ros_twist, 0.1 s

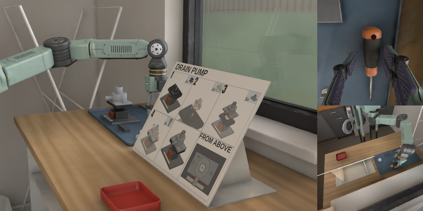R 838 -112 42, 0 0 -100, 98 -22 0, 50. Base. Camera -21 -1272 403, 58 78 -22, 80 -60 0

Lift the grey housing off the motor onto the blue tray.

twist: {linear: {x: -0.011, y: 0.021, z: 0.133}, angular: {x: 0.01, y: 0.00, z: -0.66}}
gripper: {position: 0.050}
cmd_vel: {linear: {x: 0.000, y: 0.000}, angular: {z: 0.00}}
